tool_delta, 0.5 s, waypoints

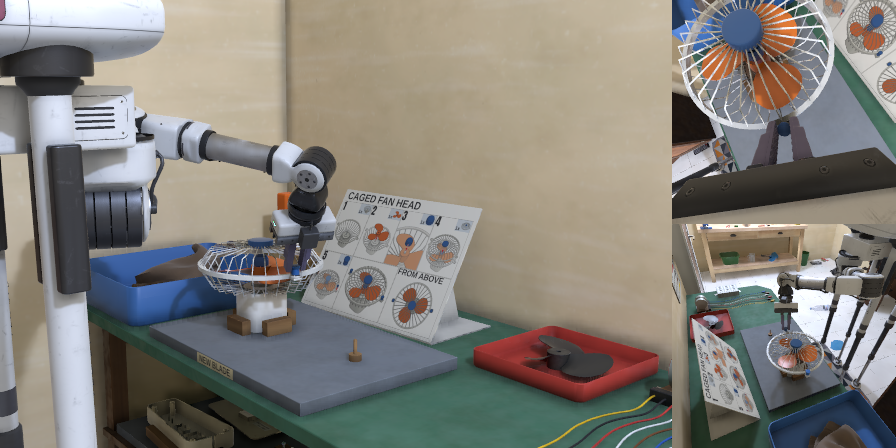R -78 345 1545, -18 86 48, 92 -2 38, 17. Base. Camera 530, 0 17 99, 100 0 0

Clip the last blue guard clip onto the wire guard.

R497500511501499501483
